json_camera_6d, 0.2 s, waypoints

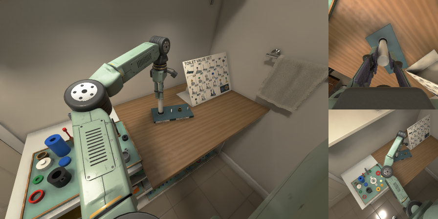R -22 -86 692, -1 76 65, 28 -63 73, 26. Base. Camera 1342, 0 -77 -64
{"arm": {"position": [-0.022, -0.086, 0.692], "rotation": [-0.961, -0.188, 0.204, 0.277, -0.627, 0.728], "gripper": 0.026}, "base": [0.000, 0.000, 0.000]}

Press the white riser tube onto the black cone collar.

{"arm": {"position": [-0.021, -0.085, 0.692], "rotation": [-0.960, -0.186, 0.209, 0.279, -0.621, 0.732], "gripper": 0.015}, "base": [0.000, 0.000, 0.000]}
